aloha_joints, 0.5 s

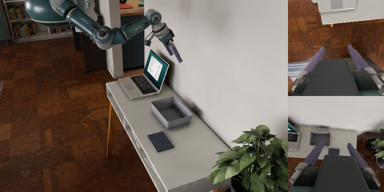R joints 39 47 -10 78 48 -82 -2, 472 -395 1281, 51 0 -86, 0 -100 0, 80. L joints -3 69 -19 132 60 -89 45, 212 278 1182, 0 0 -100, 0 -100 0, 80. Torso joints 900. Camera -89 -1411 1763, 31 79 -52, 93 -37 -1
[-0.047, 1.202, -0.323, 2.308, 1.053, -1.561, 0.793, 1.00, 0.679, 0.815, -0.183, 1.364, 0.836, -1.436, -0.031, 1.00, 0.900]

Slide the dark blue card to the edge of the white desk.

[-0.049, 1.212, -0.310, 2.318, 1.067, -1.565, 0.797, 1.00, 0.686, 0.814, -0.180, 1.367, 0.834, -1.447, -0.031, 1.00, 0.868]
